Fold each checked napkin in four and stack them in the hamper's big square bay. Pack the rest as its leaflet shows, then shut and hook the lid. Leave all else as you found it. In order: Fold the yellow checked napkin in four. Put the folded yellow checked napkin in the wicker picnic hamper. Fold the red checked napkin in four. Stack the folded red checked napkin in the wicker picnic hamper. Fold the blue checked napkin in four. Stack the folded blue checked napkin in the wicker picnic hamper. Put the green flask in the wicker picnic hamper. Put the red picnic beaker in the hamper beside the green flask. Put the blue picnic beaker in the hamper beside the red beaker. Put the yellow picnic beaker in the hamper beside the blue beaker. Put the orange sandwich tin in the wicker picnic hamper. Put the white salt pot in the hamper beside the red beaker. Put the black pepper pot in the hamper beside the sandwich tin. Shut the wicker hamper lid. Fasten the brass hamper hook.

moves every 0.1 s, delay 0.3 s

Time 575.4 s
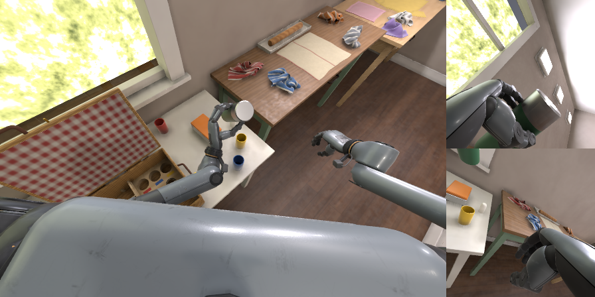C563 R597653329498600510480490598026t516525624i525568625m506568625r487540566e627562228 L511617344576489563556561444056t518490624i527417625m506417625r484420621e417616253 E506563

L504497492505507509500
L503497493505507509500
L502498494503505510500t502463492i499521497m500512498r500505499
L501500495501504512500
L500502494500503512500
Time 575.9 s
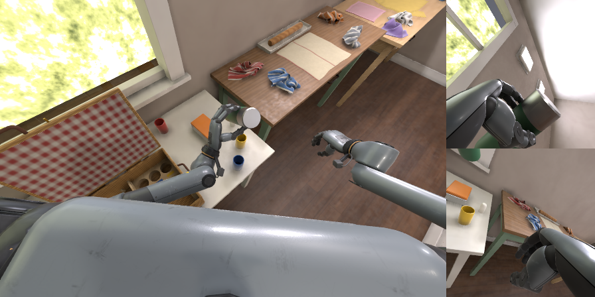C563 R597653329498600510481490598026t516525624i525568624m506568625r487540566e627562228 L514616339585499553536574444056t518490624i527417625m506417625r484420621e409612257 E506563

L499504494500503512500
L498506494500503512500
L497508494500502512500
L497509494500502512500
L496511493499503512500
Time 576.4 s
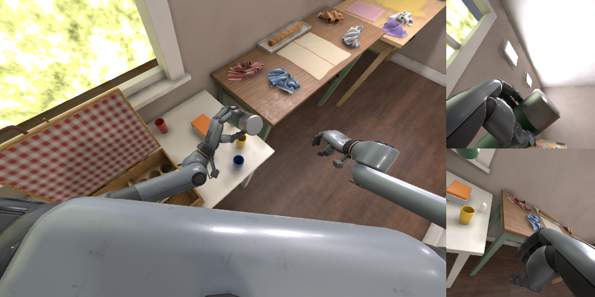C563 R597653329498600510480490598026t516525624i525568625m506568625r487540566e627562228 L515617336587517546514581443056t518490624i527417625m506417625r484420621e403608255 E506563

L496511493499503512500
L496510494500502513500e499500484
L499508495499501512500e520514460
L496505495498500509500e551525430
L491506495498498508500e563520428
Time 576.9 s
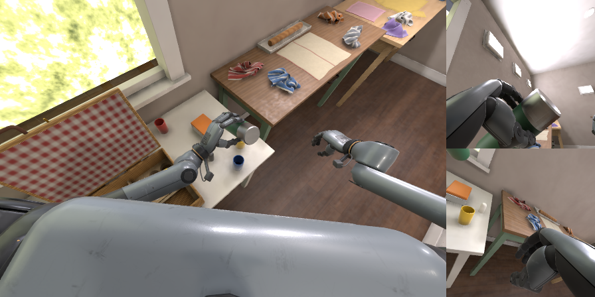C563 R597653329498600510480490598026t516525624i525568625m506568625r487540566e627562228 L513623333583536542494581442056t518490624i527417625m506417625r484420621e400606249 E506563

L487510496497497510500e557508447
L485512498496497512500e546501463
L482513500495496513500e532498475
L480513500495496513500
L479512499496496512500
